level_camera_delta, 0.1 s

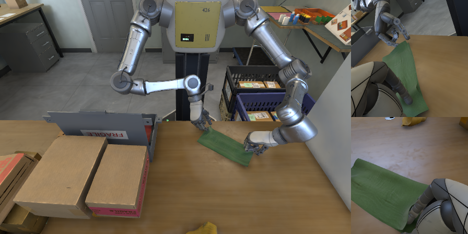R 161 660 624, 59 81 3, -39 32 -86, 8, tips 16 33 134, 17 67 135, 7 47 80, -11 43 71. L 338 665 476, 3 100 -1, 90 -3 -43, 15, tips 15 -28 134, 16 -73 135, 7 -47 80, -11 -43 71. Base. Camera 682, -1 69 72, 100 1 0

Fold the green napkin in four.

R500501500500500500499t500501500i500500500m500500500r500500500 L500502500500500500501t500499500i500498500m500500500r500500499 B500500500
